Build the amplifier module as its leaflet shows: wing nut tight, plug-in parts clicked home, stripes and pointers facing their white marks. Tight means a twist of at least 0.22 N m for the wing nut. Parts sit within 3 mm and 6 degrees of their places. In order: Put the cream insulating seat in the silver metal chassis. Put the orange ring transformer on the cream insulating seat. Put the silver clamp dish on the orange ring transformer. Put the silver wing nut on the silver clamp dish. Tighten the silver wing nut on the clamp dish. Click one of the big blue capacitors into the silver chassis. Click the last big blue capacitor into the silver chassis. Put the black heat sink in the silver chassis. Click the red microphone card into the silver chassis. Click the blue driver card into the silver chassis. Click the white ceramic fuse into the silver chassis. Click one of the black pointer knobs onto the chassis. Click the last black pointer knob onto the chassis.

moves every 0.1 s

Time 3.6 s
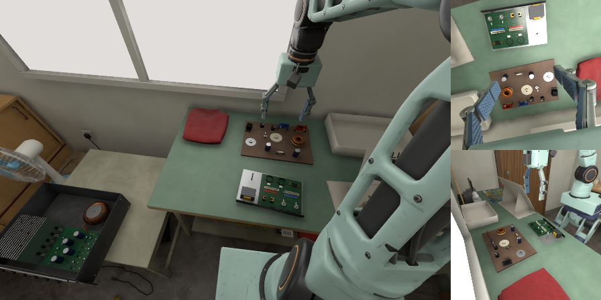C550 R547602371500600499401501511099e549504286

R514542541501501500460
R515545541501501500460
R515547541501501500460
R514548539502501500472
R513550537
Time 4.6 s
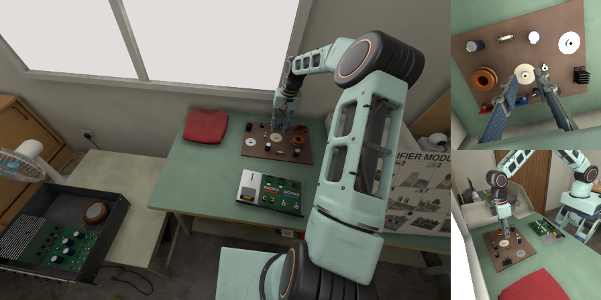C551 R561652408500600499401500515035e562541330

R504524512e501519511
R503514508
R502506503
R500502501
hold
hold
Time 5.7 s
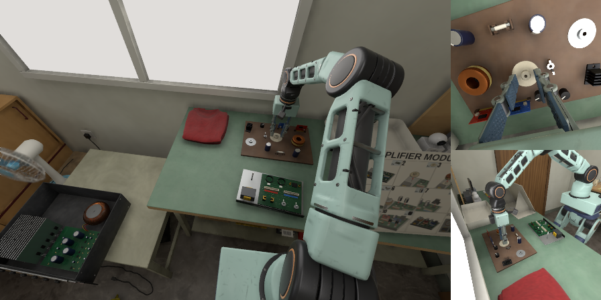C551 R563662411500600500401500516035e563549335

R500509500
R500504500
hold
hold
R500500500501500500474
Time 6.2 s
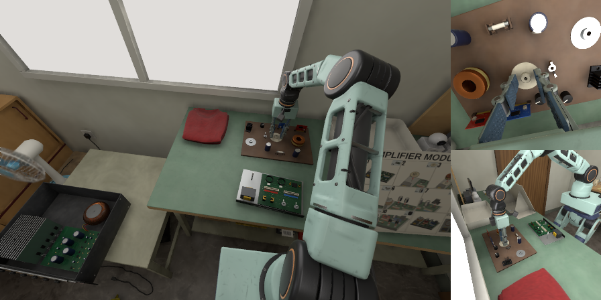C551 R563664411500600500401500516035e563551336

hold
hold
hold
hold
hold
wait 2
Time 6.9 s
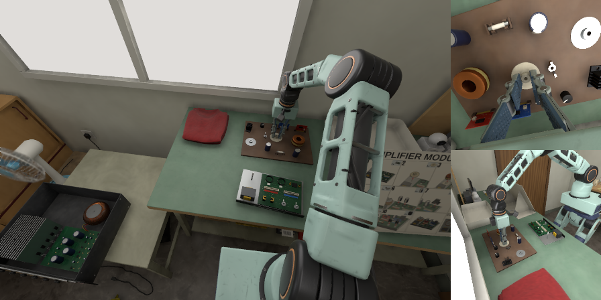C551 R563664411500600501401500516020e563550335

R500495500
R500489500
R499479498
R496473493
R490468483499499500500
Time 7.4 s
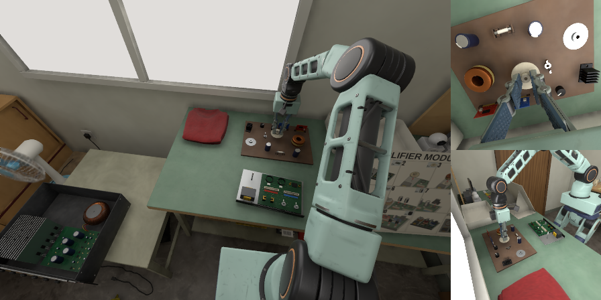C551 R561655409501600501401500516020e563544332

R483469472499498501500
R477473461
R473479453499498500500
R470487449499498500500
R469493449499498500500
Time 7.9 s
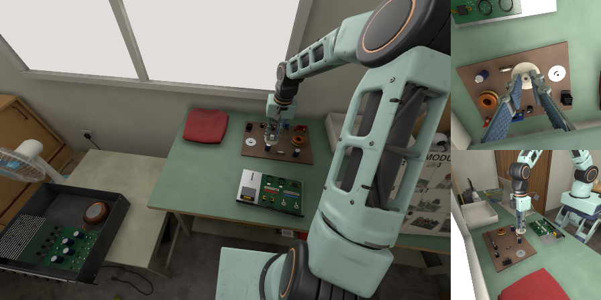C551 R548644386500600501401500512020e558523317

R468498447499498501500e488474472
R469501448499498501500e489478474
R472504451498498500500e488483478
R474506455498498500500
R478507463499498500500
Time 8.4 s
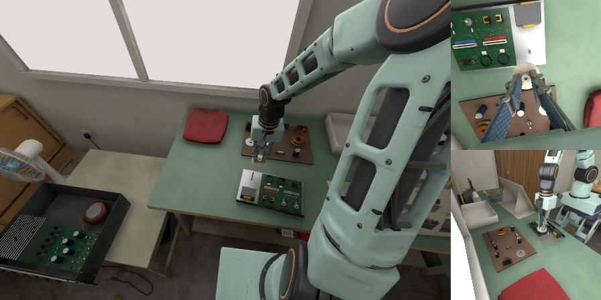C551 R533645360501600501400501509020e550512303

R484507472
R489506481499499501500
R493505488
R496503494
hold
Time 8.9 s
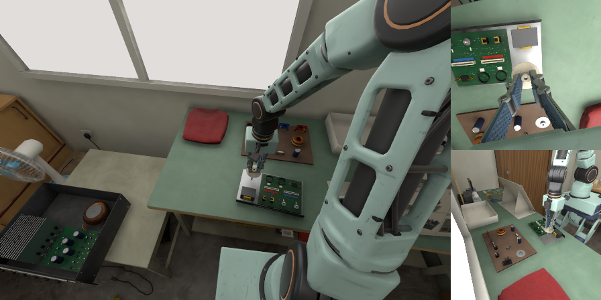C551 R528648352500600500400500507018e547510300

hold
hold
R500501501
R500503501
R500505501
R500506501
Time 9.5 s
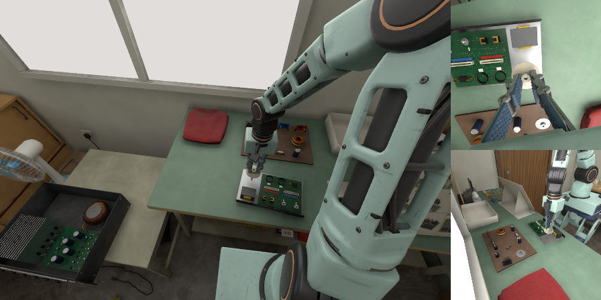C551 R528649352500600500400500507018e547510302

R500505501
R500505501
R500505501
R500505501
R500505501
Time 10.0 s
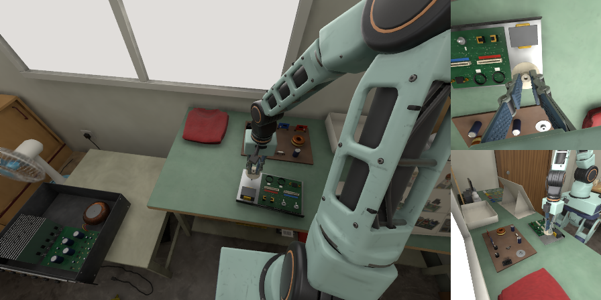C551 R528652353500600500400500507018e547512304

R500505500
R500505500
R500505500
R500506500
R500506500
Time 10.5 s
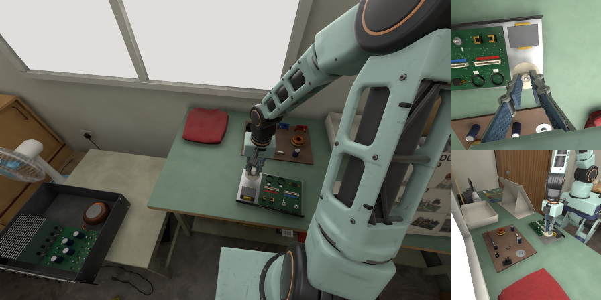C551 R528655353500600500400500507018e547513306

R500505500
R500505500
R500505500
R500505500
R500505500
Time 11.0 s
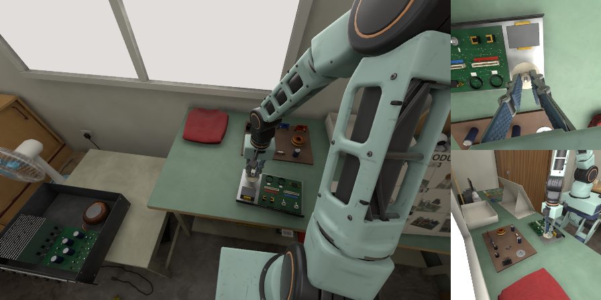C551 R528658353500600500400500507018e547515309

R500506500
R500506500
R500505500
R500505500
R500505500
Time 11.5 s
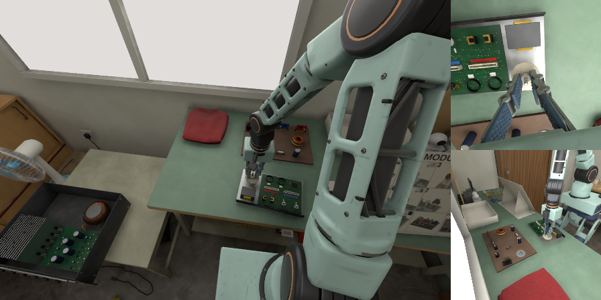C551 R528661353500600500400500507018e546516311

R500505500
R500505500
R500505500
R500505500
R500505500
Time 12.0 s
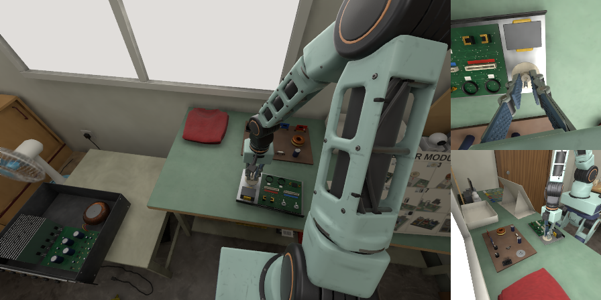C551 R528664353500600500400500507018e546518313

R500505500
R500504500500500500511
hold
hold
hold
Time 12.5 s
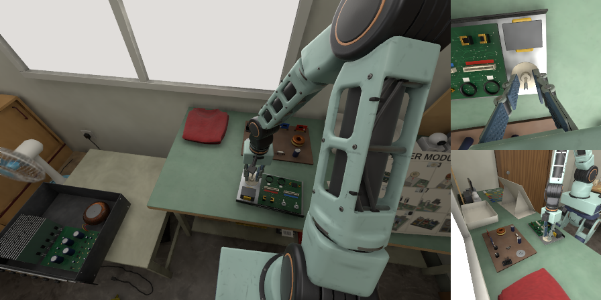C551 R528665353500600500400500507030e545519314

hold
hold
R500494500
R500487500
R500480500
R500475500
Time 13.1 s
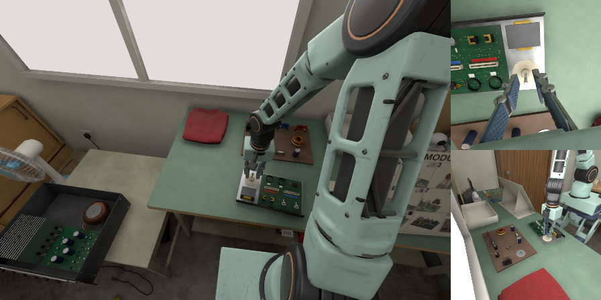C551 R528658353500600500400500507030e546516310

R500473500
R504473503500500500540
R515477513500500500540
R527483524500500500540
R538490534500501500536
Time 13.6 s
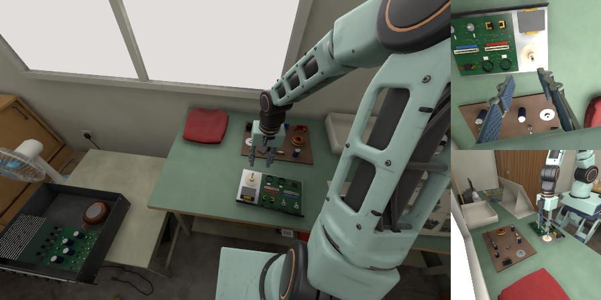C550 R536646360500600501400500507055e550511302

R546496540500502500500e526514515
R551500543500502500500e529520520
R551503543500502500500
R551505544500502499500
R549507543501502499500
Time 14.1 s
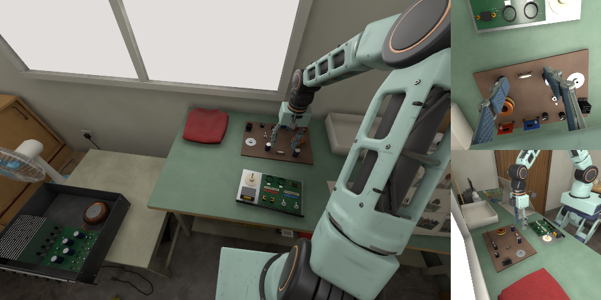C551 R563647383500600499401500511072e564522313

R548509541501503499500
R546511538
R538511533501502499500
R530510526
R520507518501501499500
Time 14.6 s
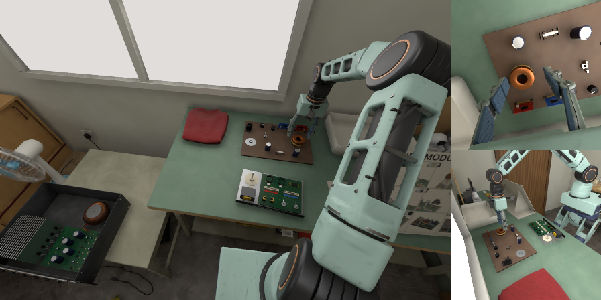C551 R584652400500600499401500515072e573539324

R513506512
R506503506
R501501502
hold
hold
